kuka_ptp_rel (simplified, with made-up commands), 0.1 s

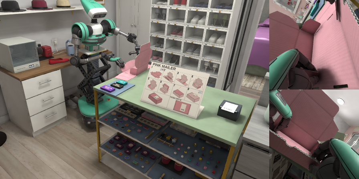R joints 0 15 -24 122 -23 -41 34, 516 -95 891, 62 7 -78, 78 10 62, 5, tips 16 42 122, 21 66 124, 4 60 125, -12 62 121, -28 64 110. L joints 66 39 -73 86 61 -33 -19, 628 85 866, 42 2 -91, -47 86 -20, 0, tips 11 -40 122, 17 -52 124, 4 -52 125, -13 -52 122, -29 -53 110. Torso joints 262. Base. Camera 1798 -1555 1594, -55 71 -44, 79 62 3

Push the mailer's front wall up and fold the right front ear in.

R: PTP_REL {A1 -0.85, A2 -0.70, A3 -1.28, A4 0.79, A5 -3.70, A6 -1.71, A7 2.15}
R: GRIP(0.0)
L: PTP_REL {A1 -0.21, A2 0.22, A3 0.02, A4 0.55, A5 -0.57, A6 -0.04, A7 0.58}
